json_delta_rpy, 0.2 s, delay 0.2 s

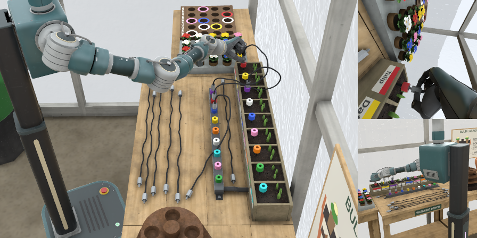R 813 -41 138, 70 -48 -52, 58 82 2, 3, tips 17 34 106, 19 58 108, 7 46 63, -10 43 56, -22 42 50. Base. Camera -40 -1353 1192, 28 69 -67, 92 -40 -3

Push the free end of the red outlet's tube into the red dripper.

{"arm": {"position": {"x": -2.2, "y": 1.5, "z": -1.0}, "rotation": {"roll": 3.9, "pitch": 5.2, "yaw": 0.4}, "grip": 0.00, "thumb": {"thumb_x": 0.4, "thumb_y": 1.5, "thumb_z": -1.0}}}
